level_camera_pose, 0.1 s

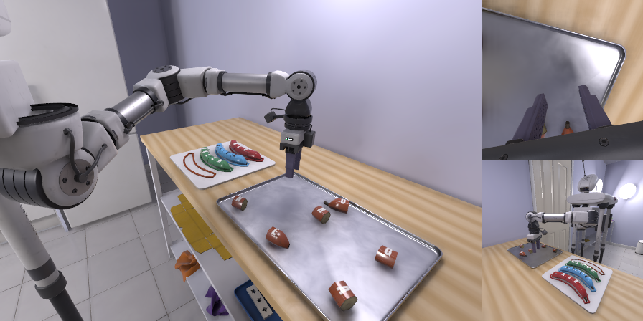R 138 297 560, -1 100 0, 49 1 87, 44. Base. Camera 379, -1 43 90, 100 2 0
R534574390499600500549501587044 B500500500

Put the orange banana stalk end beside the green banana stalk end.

R546574382500600501548500588044
